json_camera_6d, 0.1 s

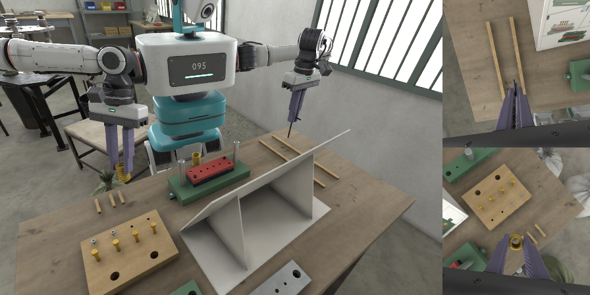R -261 49 585, -11 93 35, -97 -18 18, 29. L 258 -106 811, -3 82 58, -85 28 -45, 4. Base. Camera 539, 4 -82 -58
{"right": {"position": [-0.261, 0.049, 0.585], "rotation": [-0.231, 0.314, -0.921, -0.966, -0.184, 0.180], "gripper": 0.029}, "left": {"position": [0.258, -0.106, 0.811], "rotation": [0.531, 0.501, -0.683, -0.847, 0.283, -0.450], "gripper": 0.004}, "base": [0.000, 0.000, 0.000]}

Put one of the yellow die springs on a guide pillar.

{"right": {"position": [-0.205, 0.023, 0.593], "rotation": [-0.282, 0.313, -0.907, -0.952, -0.205, 0.226], "gripper": 0.000}, "left": {"position": [0.258, -0.106, 0.811], "rotation": [0.531, 0.502, -0.683, -0.847, 0.281, -0.451], "gripper": 0.000}, "base": [0.000, 0.000, 0.000]}
